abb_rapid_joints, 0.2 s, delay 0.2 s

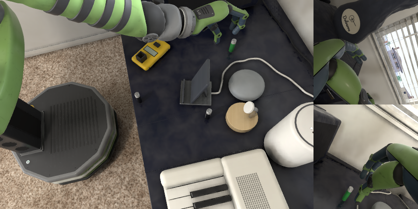R joints -11 45 -12 97 4 -27 -14, 834 -175 964, 49 7 -87, 87 6 49, 36, tips 15 15 146, 23 66 144, 6 67 143. L joints -12 10 -11 141 -24 -54 96, 593 126 1196, 53 -85 8, -84 -51 18, 118, tips 15 27 141, 23 -110 144, 6 -110 144. Torso joints 474. Camera 619 -559 1446, -2 42 -91, 97 -20 -11
T_ROB_R: MoveAbsJ [-10.6,44.7,-11.5,96.8,3.9,-26.6,-13.8], vmax, fine, tool0;
T_ROB_R: g_MoveTo 36.0;
T_ROB_R: Set_thumb [15.2,15.3,146.5];
T_ROB_R: Set_index [23.5,65.8,143.6];
T_ROB_R: Set_middle [6.1,66.9,143.4];
T_ROB_L: MoveAbsJ [-11.5,9.5,-11.2,141.4,-24.1,-53.7,95.6], vmax, fine, tool0;
T_ROB_L: g_MoveTo 118.1;
T_ROB_L: Set_thumb [15.1,27.5,140.9];
T_ROB_L: Set_index [23.2,-110.2,143.8];
T_ROB_L: Set_middle [6.1,-110.3,143.7];
Set_torso [473.6];

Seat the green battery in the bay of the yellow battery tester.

T_ROB_R: MoveAbsJ [-12.0,46.4,-12.9,95.2,5.0,-27.1,-15.2], vmax, fine, tool0;
T_ROB_R: g_MoveTo 36.1;
T_ROB_R: Set_thumb [15.3,15.1,146.4];
T_ROB_R: Set_index [23.5,66.0,143.6];
T_ROB_R: Set_middle [6.0,67.0,143.4];
T_ROB_L: MoveAbsJ [-11.5,9.5,-11.2,141.4,-24.2,-53.8,95.7], vmax, fine, tool0;
